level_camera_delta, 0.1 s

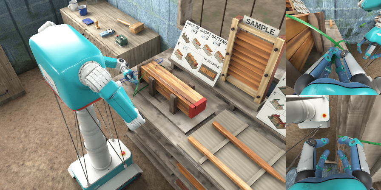R -207 1286 1147, 8 99 6, 99 -7 -13, 36, tips 0 -24 123, 25 0 123, 0 25 123, -24 0 123. L -117 1197 1304, 55 11 -83, -55 -70 -46, 0, tips 0 5 125, 6 0 128, 0 -6 127, -6 0 127. Base. Camera 2093, -4 71 70, 100 6 0

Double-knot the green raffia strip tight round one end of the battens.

R502502505502499494501t500500500i500500500m500500500r499500500 L500500500t500482489i470500482m500531482r531500482 B500500500
